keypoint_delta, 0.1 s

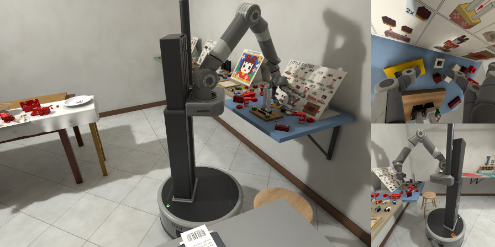R 594 599 1409, 24 91 -33, 54 -41 -74, 59, tips 0 -43 176, 30 125 157, 0 40 178, -30 124 157. Base. Camera 1427, -3 45 89, 100 7 0

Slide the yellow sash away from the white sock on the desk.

R497500514t500501500i500501500m500500500r500500500 B500500500
